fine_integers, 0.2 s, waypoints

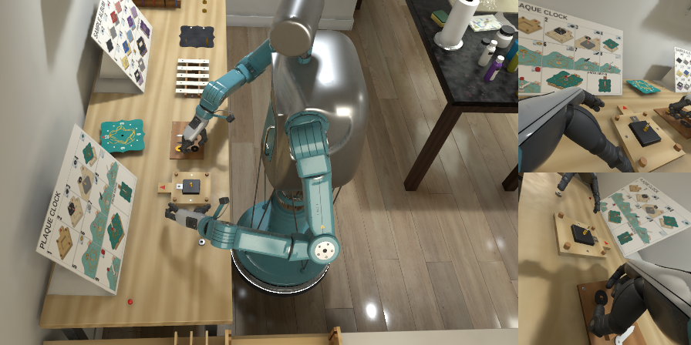R 387 -40 17, 0 0 -100, 76 65 0, 23, tips 17 21 107, 17 73 107, 6 44 75. L 391 237 62, 1 -79 -62, -100 -1 0, 96, tips 15 12 123, 21 -106 124, 4 -106 125. Base. Camera 313 1066 1333, -9 -60 -79, -100 4 8
38720,-4032,1662,13169,28503,57,2270,1653,2069,10687,1667,7283,10722,616,4396,7464,39133,23700,6225,16906,-16723,8253,9600,1519,1196,12311,2119,-10567,12424,409,-10621,12529,0,0,0

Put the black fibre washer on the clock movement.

38727,-4046,1426,13064,28619,-17,2269,1725,2079,10621,1668,7297,10725,617,4399,7475,39131,23704,6223,16905,-16723,8253,9600,1514,1192,12311,2123,-10561,12426,406,-10614,12531,-1,4,0
